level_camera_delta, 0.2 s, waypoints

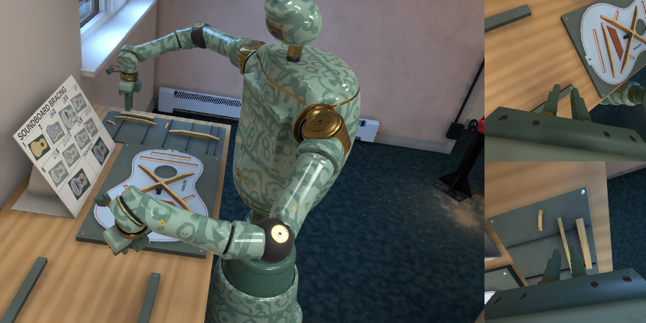R -330 869 1614, 0 100 1, 9 -1 100, 18. L -149 772 759, -11 90 42, 71 -23 67, 22. Base. Camera 940, 8 55 83, 99 -15 0

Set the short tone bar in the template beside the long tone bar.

R516512499 L500500500 B500500500
